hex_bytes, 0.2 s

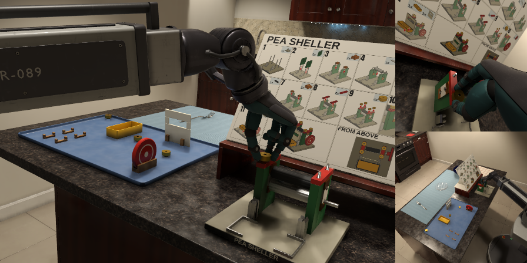R 150 237 672, 0 100 1, 91 0 41, 17, tips 14 31 122, 24 62 123, 7 64 124, -8 29 72, -16 31 62. Base. Camera 381, 2 29 96, 100 -7 0

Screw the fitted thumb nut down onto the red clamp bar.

8098027FF7FE80AB11FB08008008008008008008008008008027F47D87FD7FF7EE800800800
